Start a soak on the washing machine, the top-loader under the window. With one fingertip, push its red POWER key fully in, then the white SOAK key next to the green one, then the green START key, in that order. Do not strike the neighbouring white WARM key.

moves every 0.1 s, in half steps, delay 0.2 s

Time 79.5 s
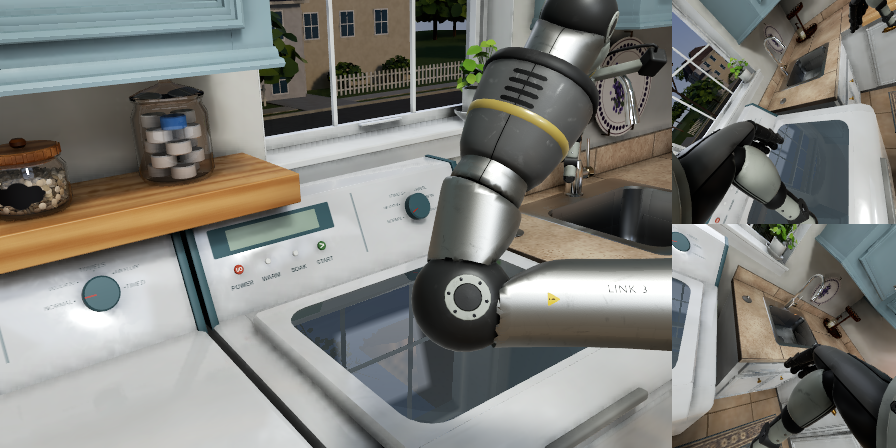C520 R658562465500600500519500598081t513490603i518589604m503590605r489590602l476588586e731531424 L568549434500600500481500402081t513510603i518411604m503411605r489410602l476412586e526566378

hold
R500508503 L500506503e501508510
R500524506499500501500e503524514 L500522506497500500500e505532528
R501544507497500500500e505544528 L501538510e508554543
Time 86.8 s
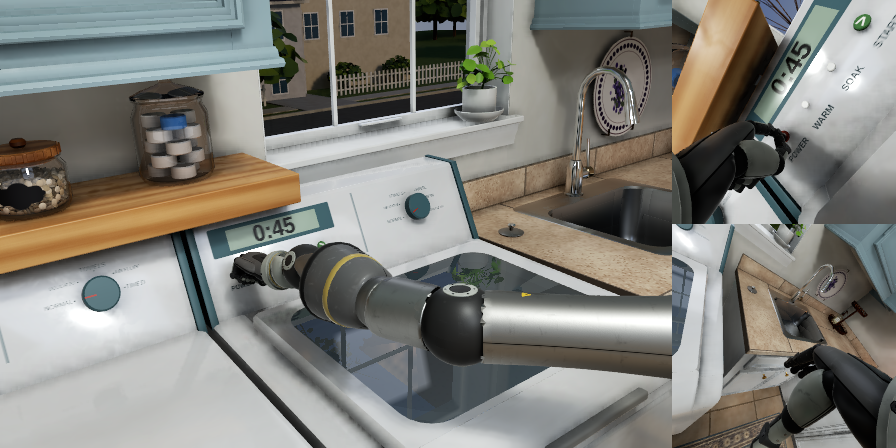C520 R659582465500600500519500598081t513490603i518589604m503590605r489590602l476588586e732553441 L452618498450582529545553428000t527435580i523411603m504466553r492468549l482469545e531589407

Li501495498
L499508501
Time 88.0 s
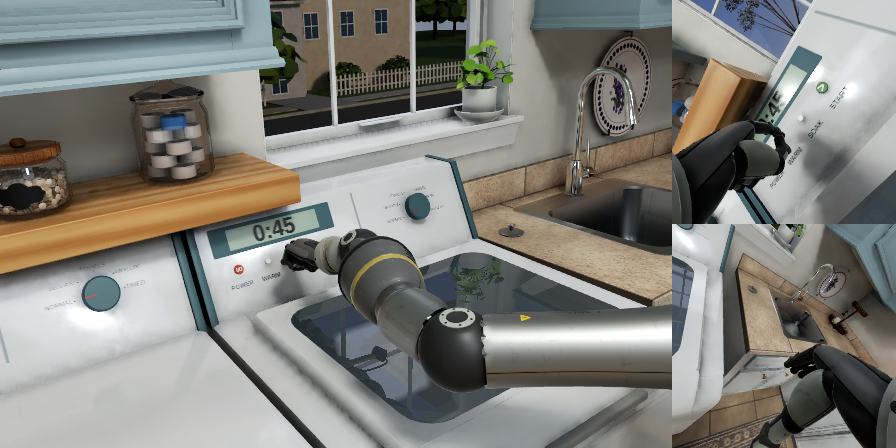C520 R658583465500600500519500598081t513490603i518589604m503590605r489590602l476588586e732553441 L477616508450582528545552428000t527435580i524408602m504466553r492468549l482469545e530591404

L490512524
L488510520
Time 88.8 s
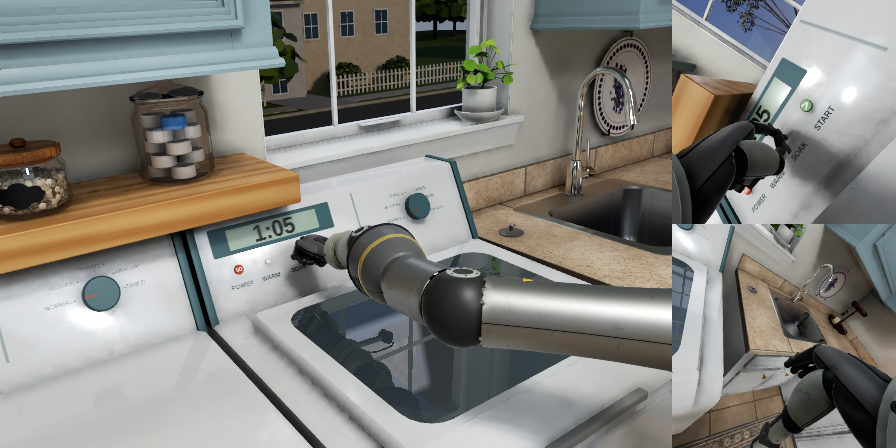C520 R659582465500600500519500598081t513490603i518589604m503590605r489590602l476588586e732553441 L477618516450582529545553428000t527435580i523412603m504466553r492468549l482469545e532586411

L517496486i502495499
L538488494
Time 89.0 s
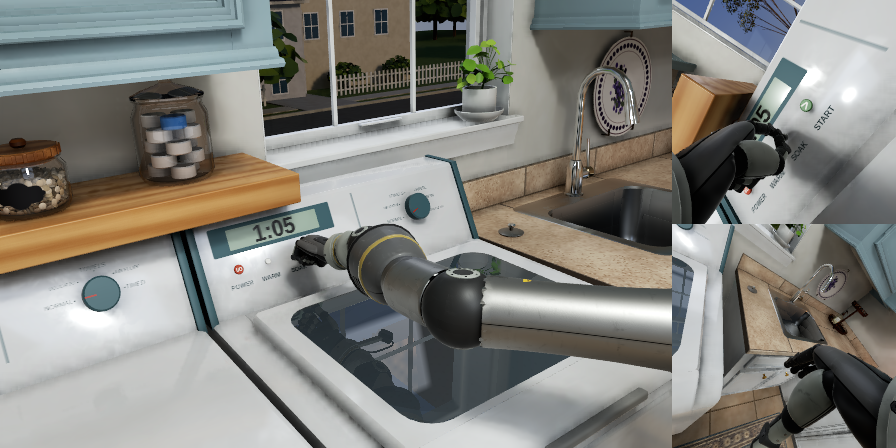C520 R658582465500600500519500598081t513490603i518589604m503590605r489590602l476588586e732553441 L477618515450582529545553428000t527435580i523410602m504466553r492468549l482469545e532586410

L556488510
L560494528i499501500
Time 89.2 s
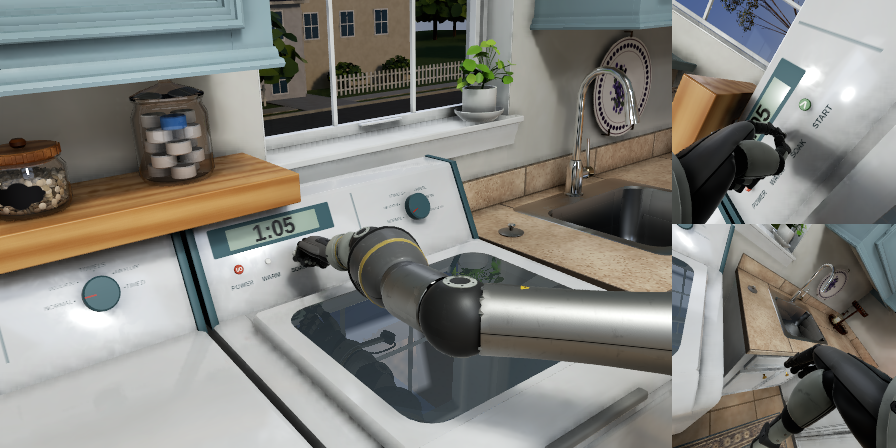C520 R658582465500600500520500598081t513490603i518589604m503590605r489590602l476588586e732553441 L480617514450582528545552428000t527435580i525407602m504466553r492468549l482469545e531588408

L550502538
L526508533i499501500
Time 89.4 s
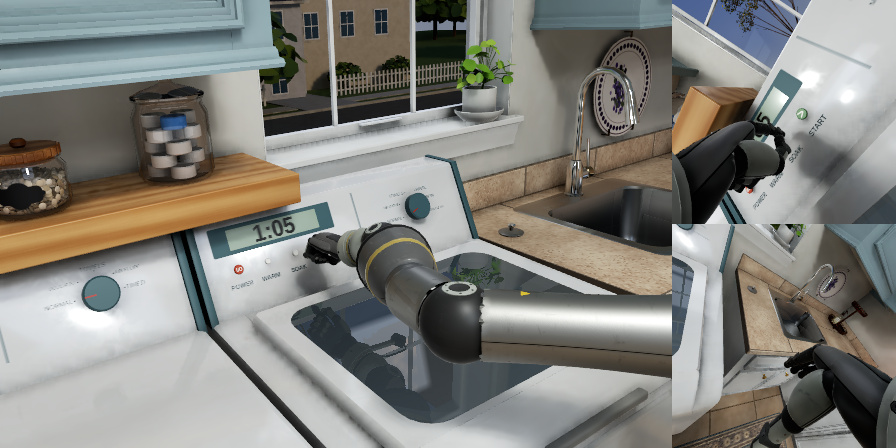C520 R658582465500600500519500598081t513490603i518589604m503590605r489590602l476588586e732553441 L485616515450582528545552428000t527435580i525406602m504466553r492468549l482469545e531588408

L504508524i500501500
L490510521
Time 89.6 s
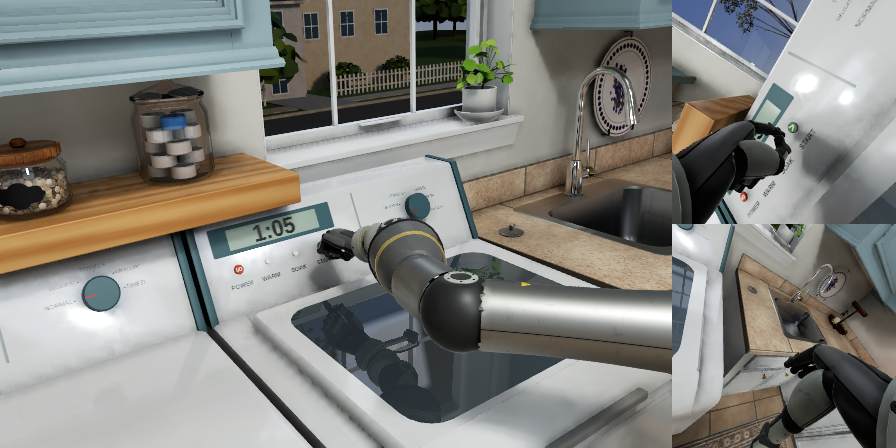C520 R658582465500600500519500598081t513490603i518589604m503590605r489590602l476588586e732553441 L491616520450582528545552428000t527435580i524407602m504466553r492468549l482469545e533584413

L488510522
L493508513
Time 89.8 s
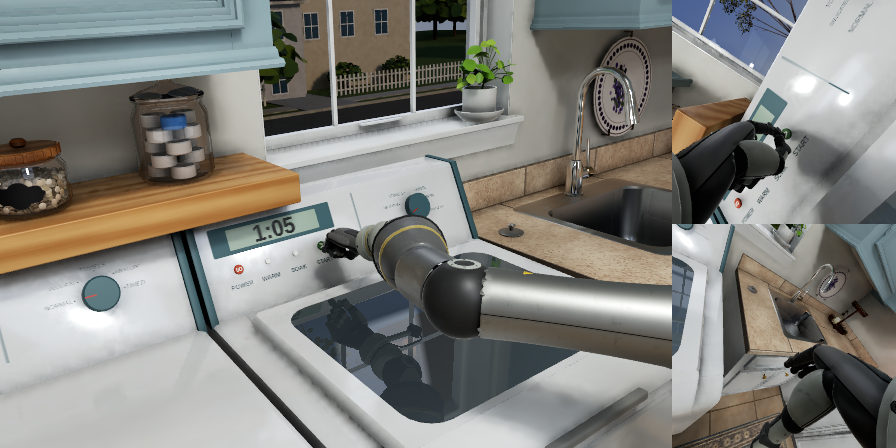C520 R658582465500600500519500598081t513490603i518589604m503590605r489590602l476588586e732553441 L491617522450582528545552428000t527435580i524408602m504466553r492468549l482469545e534582416

L496508504i501499500
Li502497499
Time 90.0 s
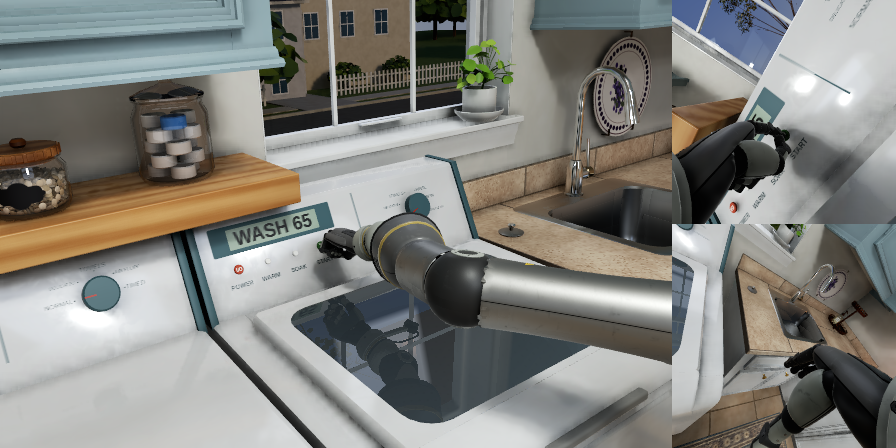C520 R658582465500600500519500598081t513490603i518589604m503590605r489590602l476588586e732553441 L490618524450582528545552428000t527435580i523410602m504466553r492468549l482469545e534581417

hold
hold
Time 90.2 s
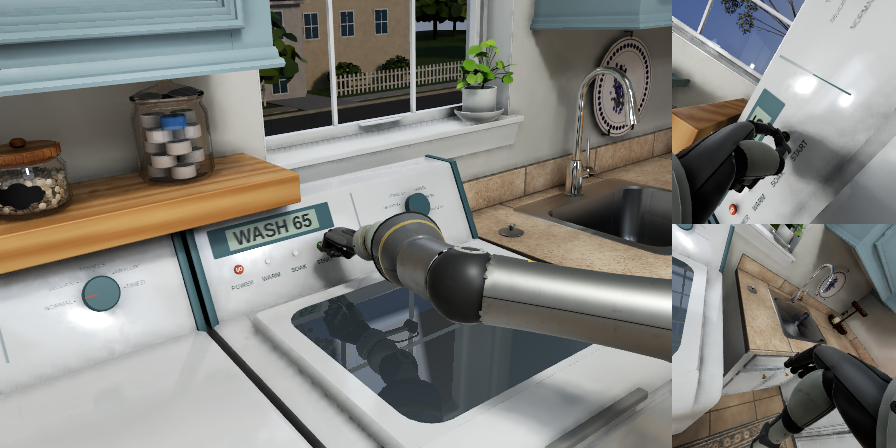C520 R659582465500600500519500598081t513490603i518589604m503590605r489590602l476588586e732553441 L490618524450582529545553428000t527435580i523411603m504466553r492468549l482469545e535581418

hold
Li503496499
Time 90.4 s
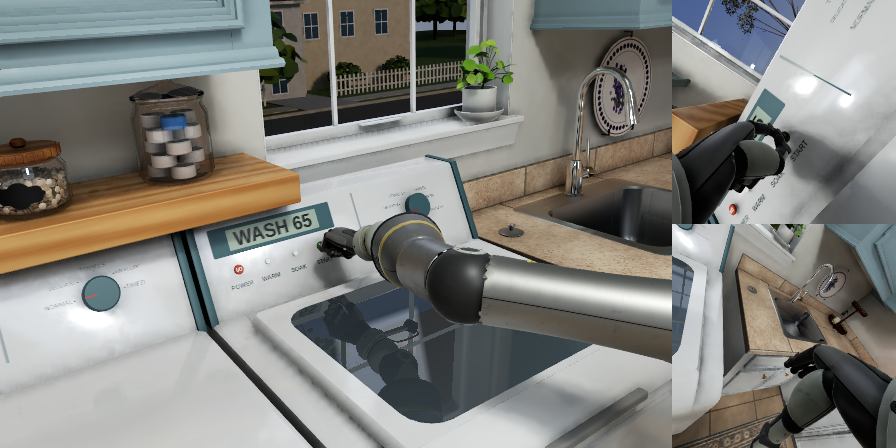C520 R659582465500600500519500598081t513490603i518589604m503590605r489590602l476588586e732553441 L490618524450582529545553428000t527435580i523410603m504466553r492468549l482469545e534581418

L499504499
L507496485
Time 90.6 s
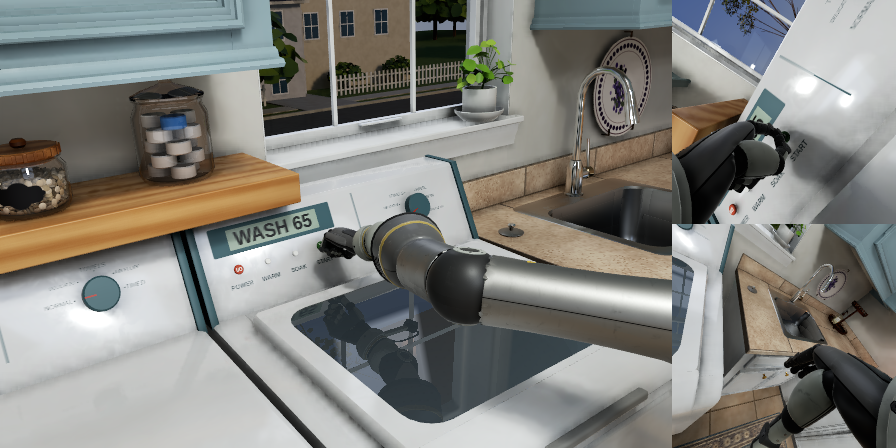C520 R659582465500600500519500598081t513490603i518589604m503590605r489590602l476588586e732553441 L490618524450582529545553428000t527435580i523410603m504466553r492468549l482469545e534581418

L522482468i503496498
L536464446
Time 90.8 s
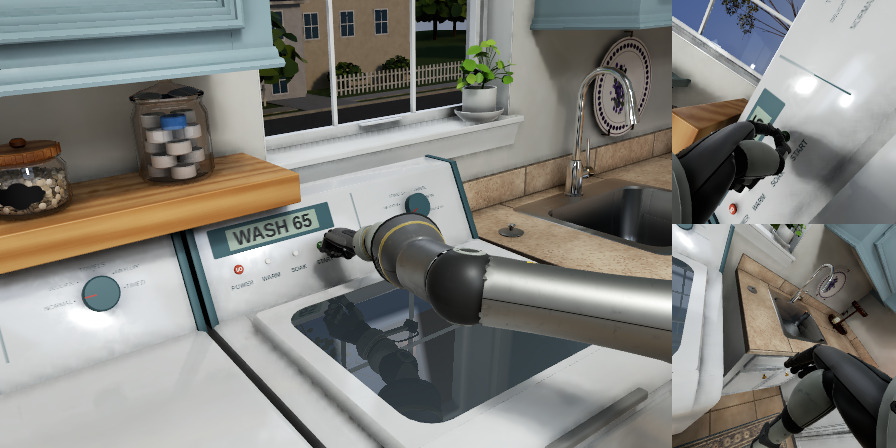C520 R658582465500600500519500598081t513490603i518589604m503590605r489590602l476588586e732553441 L490618523450582529545553428000t527435580i524408602m504466553r492468549l482469545e534583415

L545450432i499500500
L547444427i498502501e489554433
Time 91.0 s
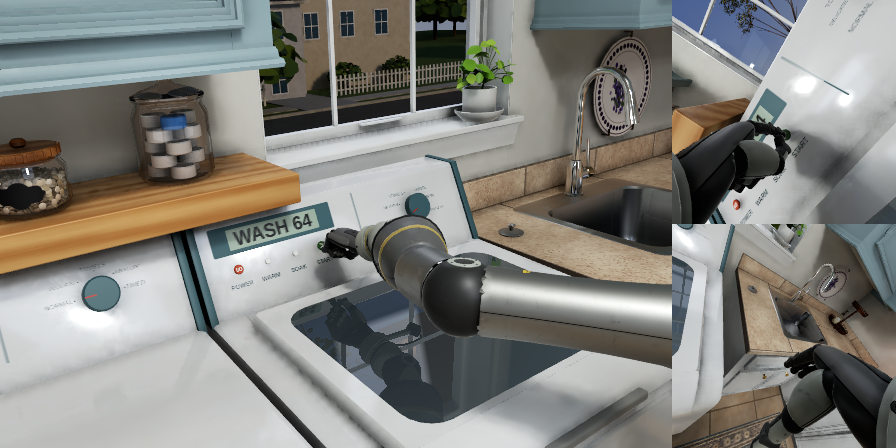C520 R658583465500600500519500598081t513490603i518589604m503590605r489590602l476588586e732553441 L492616521450582528545552428000t527435580i526407602m504466553r492468549l482469545e533584413

L547442427e494542442
L547440427
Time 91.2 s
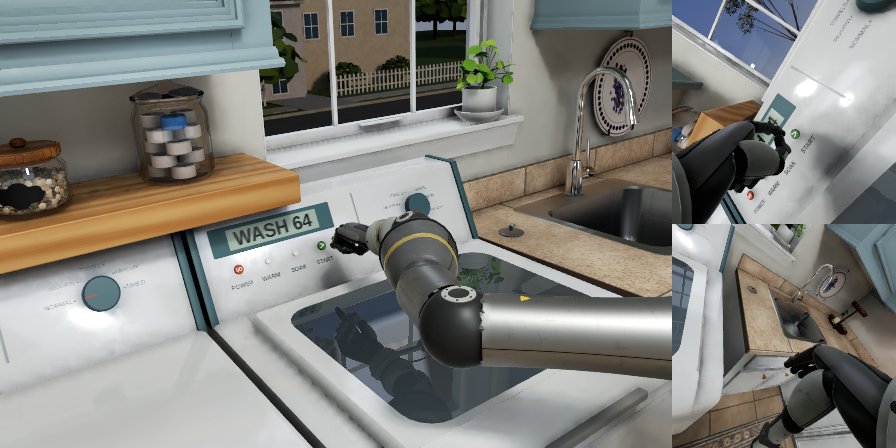C520 R658582465500600500519500598081t513490603i518589604m503590605r489590602l476588586e732553441 L499609511451582528545552428000t527435580i526406601m504466553r492468549l482469545e530594401

L542442434
L534454448
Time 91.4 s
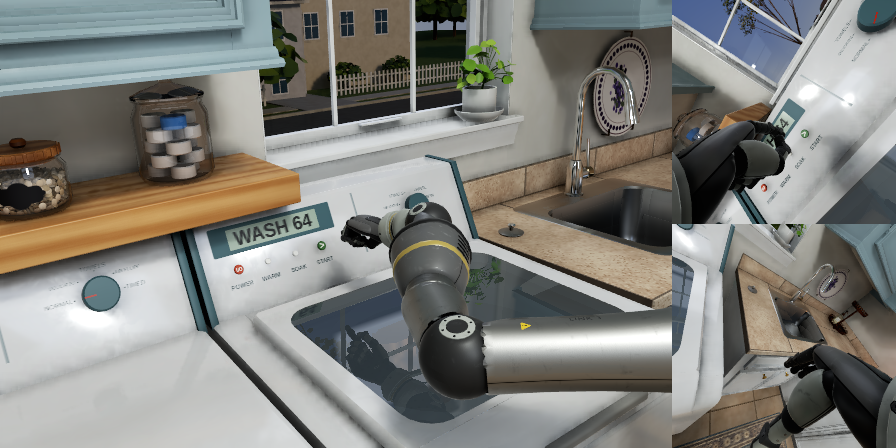C520 R658582465500600500519500598081t513490603i518589604m503590605r489590602l476588586e732553441 L504603504450582528545552428000t527435580i524407602m504466553r492468549l482469545e530598395

L523468467
L512484483
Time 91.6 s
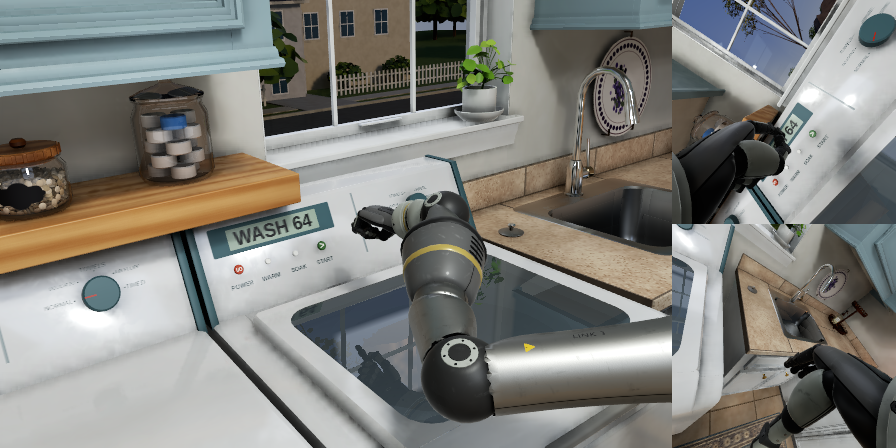C520 R658582465500600500519500598081t513490603i518589604m503590605r489590602l476588586e732553441 L507598498450582528545552428000t527435580i524408602m504466553r492468549l482469545e530599394

hold
hold
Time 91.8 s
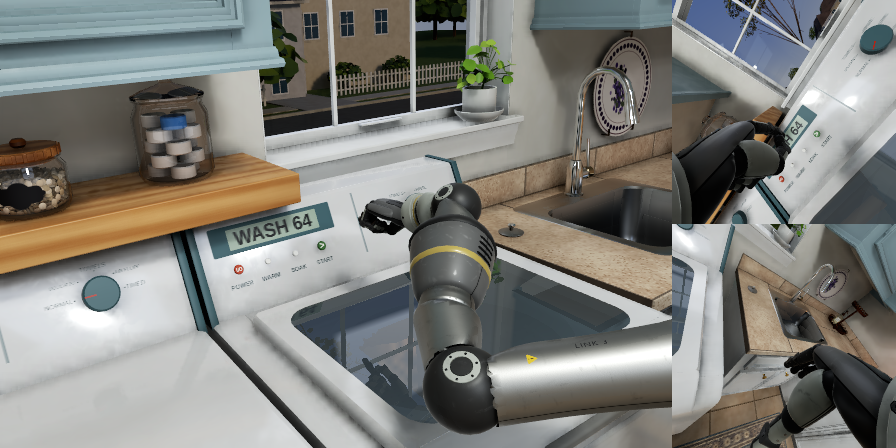C520 R658582465500600500519500598081t513490603i518589604m503590605r489590602l476588586e732553441 L510594494450582528545552428000t527435580i524408602m504466553r492468549l482469545e530601392

hold
hold
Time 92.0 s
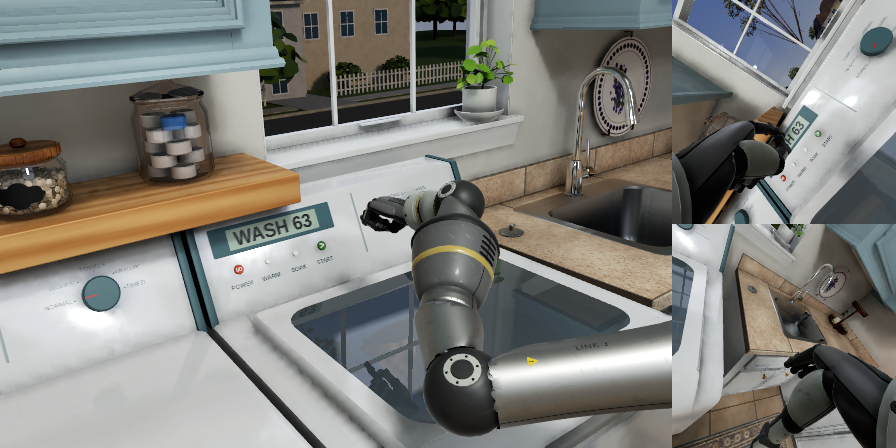C520 R658582465500600500519500598081t513490603i518589604m503590605r489590602l476588586e732553441 L510594493450582528545552428000t527435580i524408602m504466553r492468549l482469545e530601392

hold
hold
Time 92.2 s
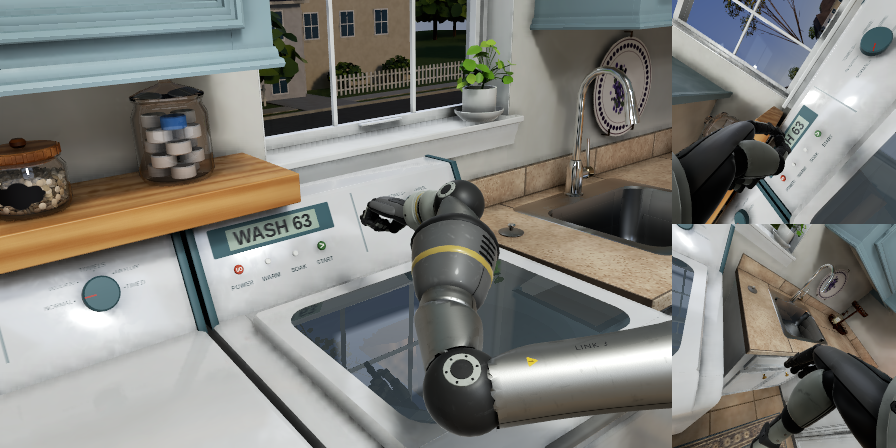C520 R658582465500600500519500598081t513490603i518589604m503590605r489590602l476588586e732553441 L510594493450582528545552428000t527435580i524408602m504466553r492468549l482469545e530601392

hold
hold
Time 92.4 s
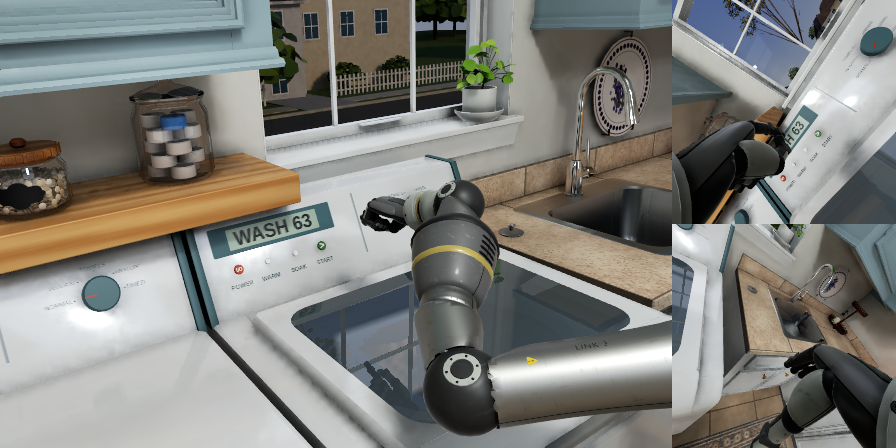C520 R658582465500600500519500598081t513490603i518589604m503590605r489590602l476588586e732553441 L510594493450582528545552428000t527435580i524408602m504466553r492468549l482469545e530601392

hold
hold
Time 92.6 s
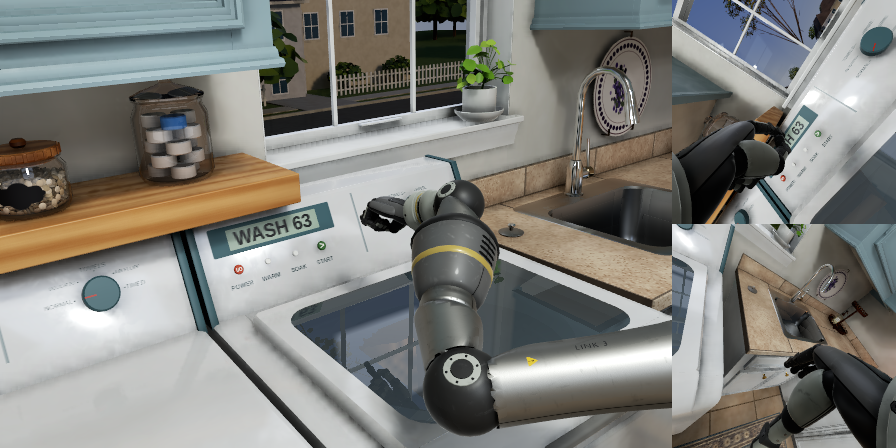C520 R658582465500600500519500598081t513490603i518589604m503590605r489590602l476588586e732553441 L510594493450582528545552428000t527435580i524408602m504466553r492468549l482469545e530601392

hold
hold
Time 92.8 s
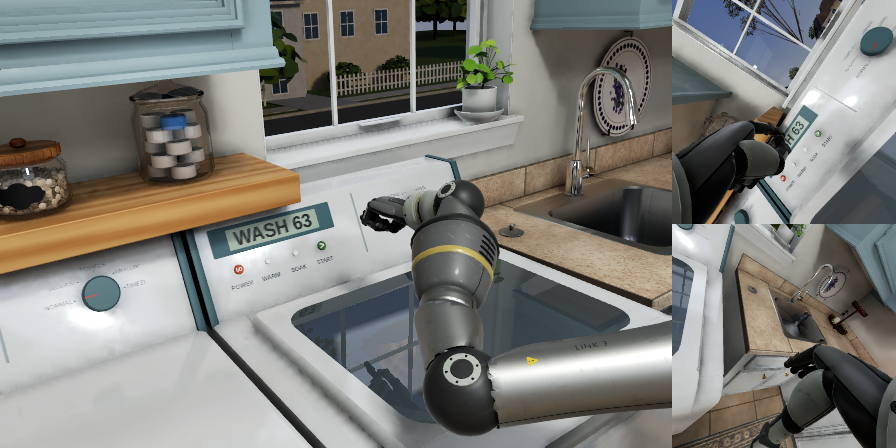C520 R658582465500600500519500598081t513490603i518589604m503590605r489590602l476588586e732553441 L510594493450582528545552428000t527435580i524408602m504466553r492468549l482469545e530601392

hold
hold
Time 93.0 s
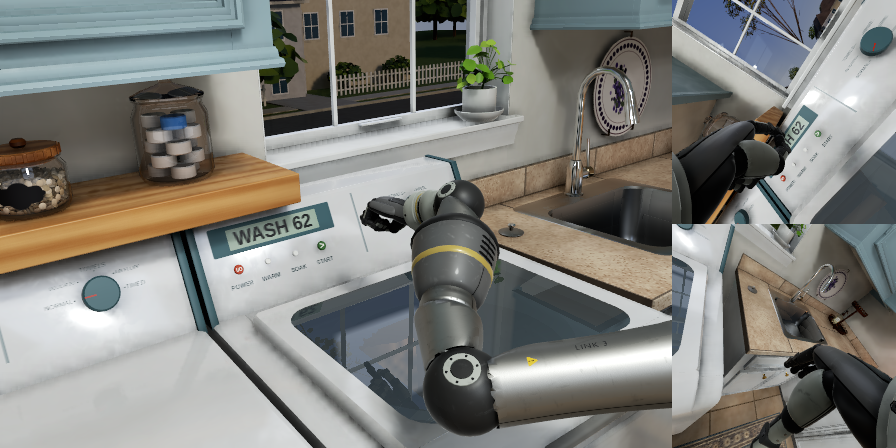C520 R658582465500600500519500598081t513490603i518589604m503590605r489590602l476588586e732553441 L510594493450582528545552427000t527435580i524408602m504466553r492468549l482469545e530601392

hold
hold
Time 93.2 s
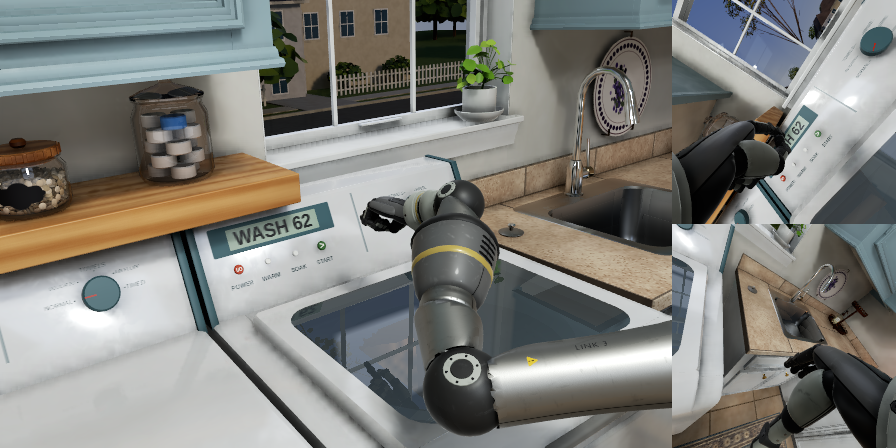C520 R658582465500600500519500598081t513490603i518589604m503590605r489590602l476588586e732553441 L510594493450582528545552427000t527435580i524408602m504466553r492468549l482469545e530601392

hold
hold
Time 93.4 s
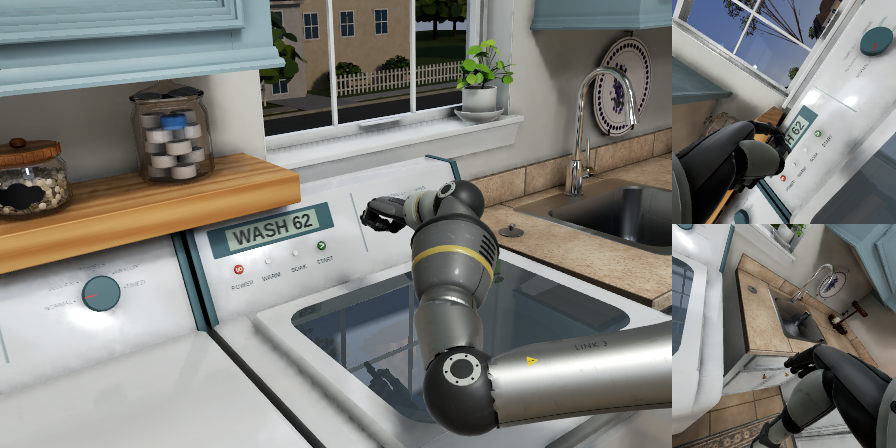C520 R658582465500600500519500598081t513490603i518589604m503590605r489590602l476588586e732553441 L510594493450582528545552427000t527435580i524408602m504466553r492468549l482469545e530601392

hold
hold
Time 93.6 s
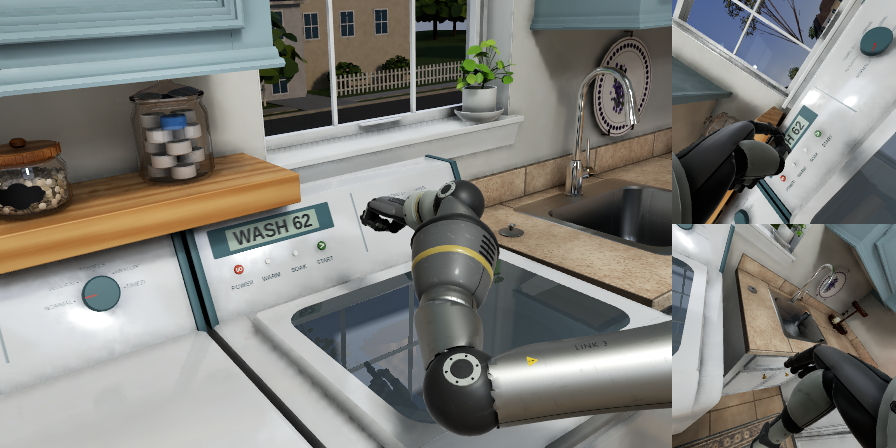C520 R658582465500600500519500598081t513490603i518589604m503590605r489590602l476588586e732553441 L510594493450582528545552427000t527435580i524408602m504466553r492468549l482469545e530601392

hold
hold
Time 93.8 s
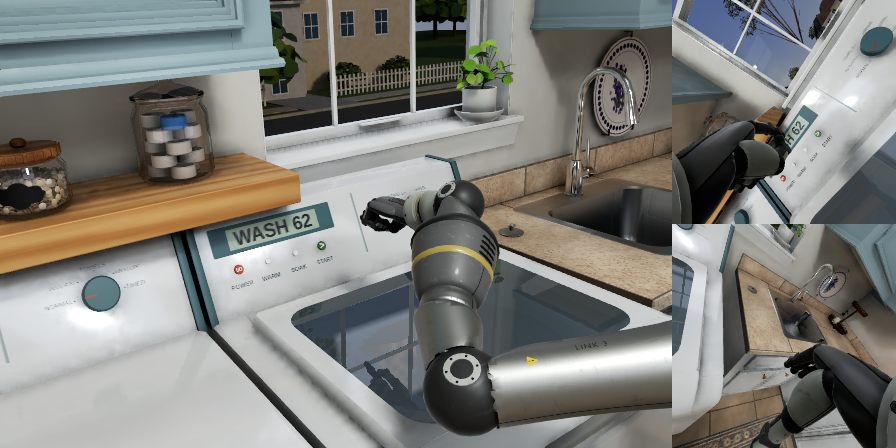C520 R658582465500600500519500598081t513490603i518589604m503590605r489590602l476588586e732553441 L510594493450582528545552427000t527435580i524408602m504466553r492468549l482469545e530601392

hold
hold
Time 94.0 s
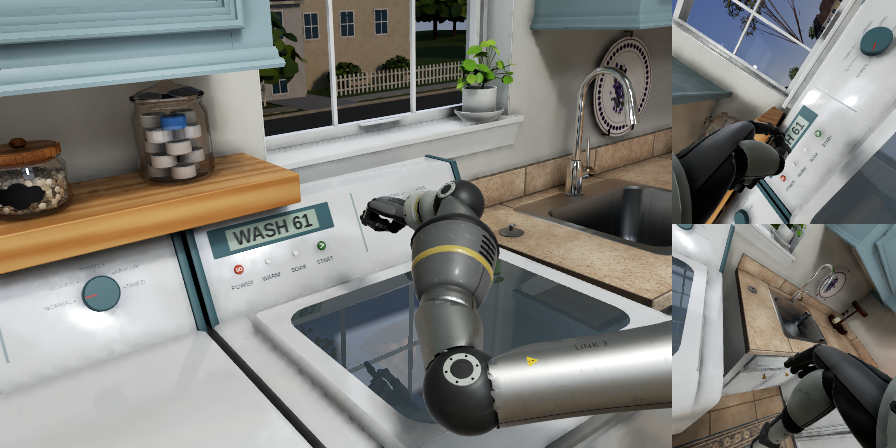C520 R658582465500600500519500598081t513490603i518589604m503590605r489590602l476588586e732553441 L510594493450582528545552428000t527435580i524408602m504466553r492468549l482469545e530601392

hold
hold
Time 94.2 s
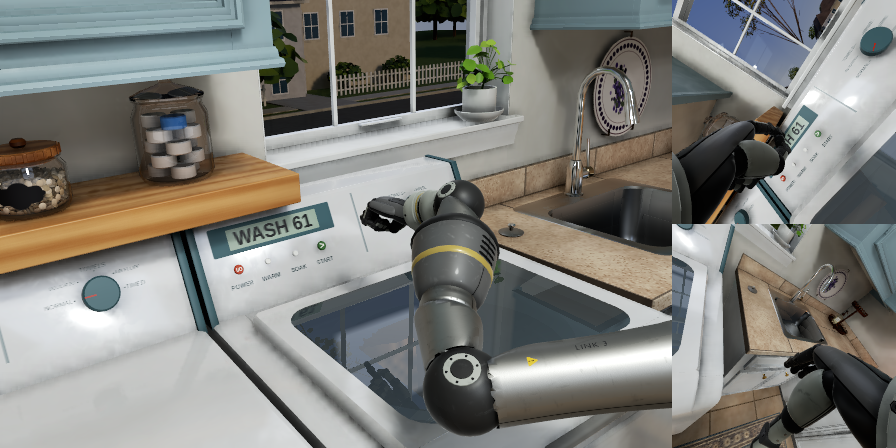C520 R658582465500600500519500598081t513490603i518589604m503590605r489590602l476588586e732553441 L510594493450582528545552427000t527435580i524408602m504466553r492468549l482469545e530601392

hold
hold
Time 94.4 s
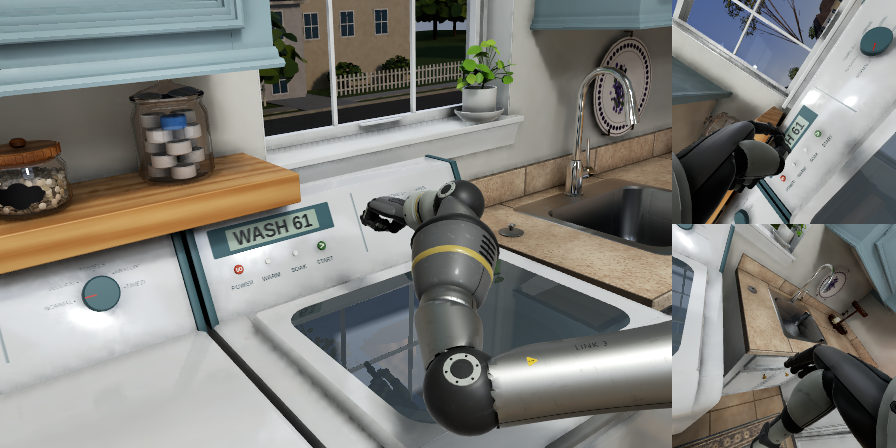C520 R658582465500600500519500598081t513490603i518589604m503590605r489590602l476588586e732553441 L510594493450582528545552427000t527435580i524408602m504466553r492468549l482469545e530601392

hold
hold
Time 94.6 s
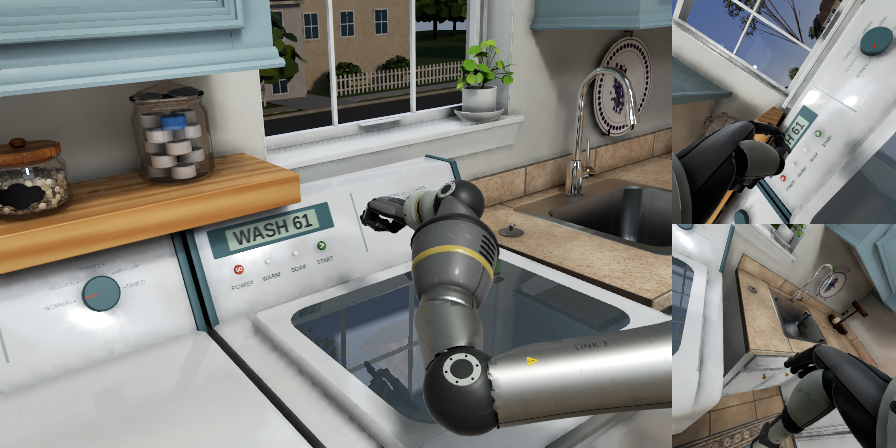C520 R658582465500600500519500598081t513490603i518589604m503590605r489590602l476588586e732553441 L510594493450582528545552427000t527435580i524408602m504466553r492468549l482469545e530601392

hold
hold
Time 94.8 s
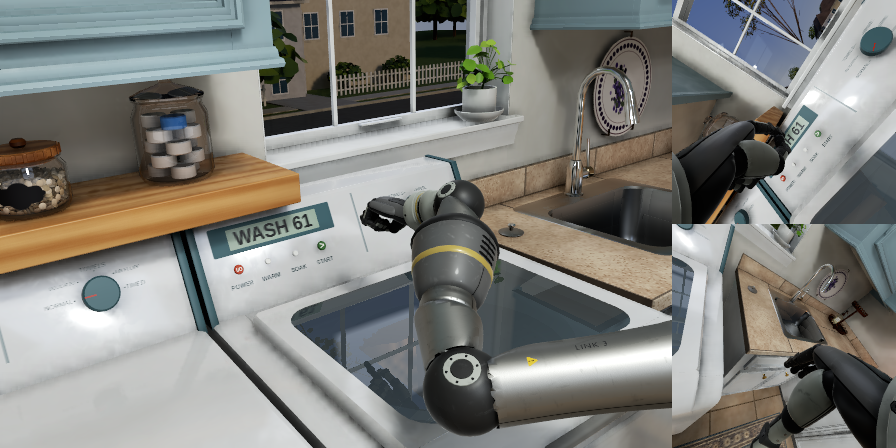C520 R658582465500600500519500598081t513490603i518589604m503590605r489590602l476588586e732553441 L510594493450582528545552427000t527435580i524408602m504466553r492468549l482469545e530601392

hold
hold
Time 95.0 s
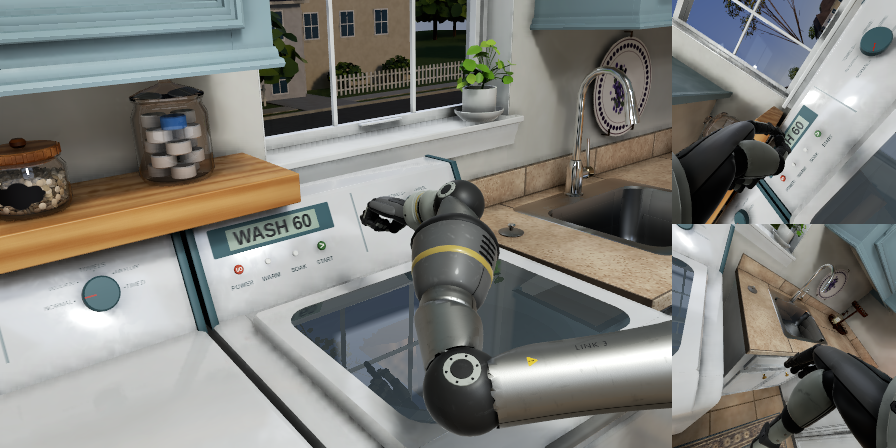C520 R658582465500600500519500598081t513490603i518589604m503590605r489590602l476588586e732553441 L510594493450582528545552427000t527435580i524408602m504466553r492468549l482469545e530601392

hold
hold
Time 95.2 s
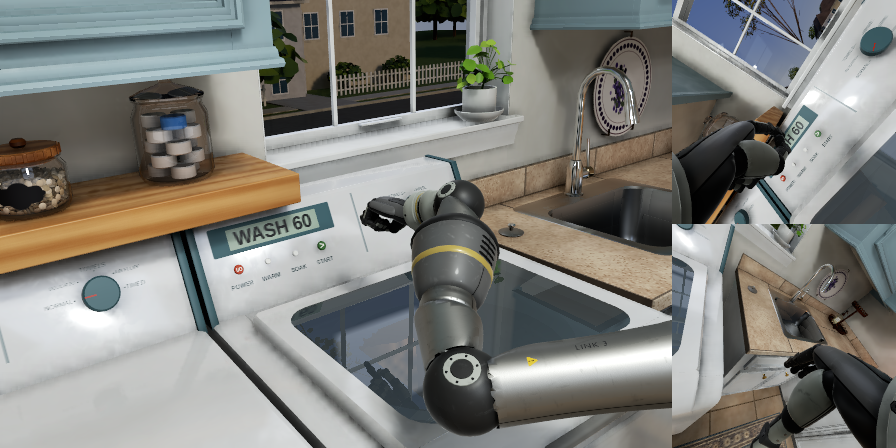C520 R658582465500600500519500598081t513490603i518589604m503590605r489590602l476588586e732553441 L510594493450582528545552427000t527435580i524408602m504466553r492468549l482469545e530601392

hold
hold
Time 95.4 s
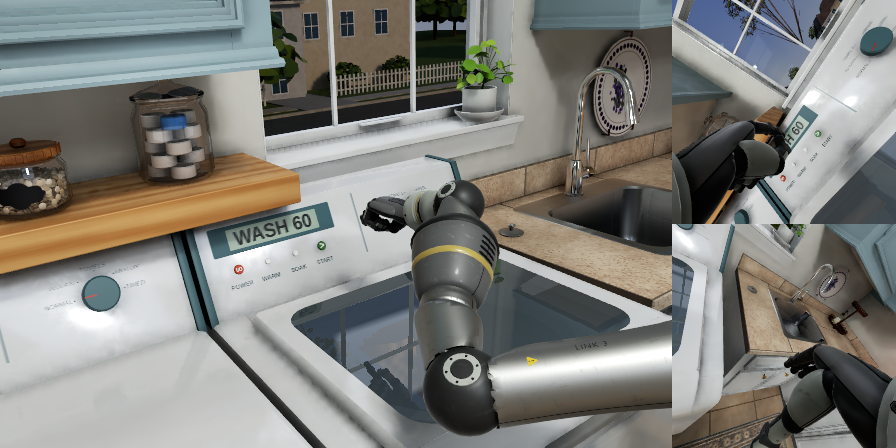C520 R658582465500600500519500598081t513490603i518589604m503590605r489590602l476588586e732553441 L510594493450582528545552427000t527435580i524408602m504466553r492468549l482469545e530601392

done
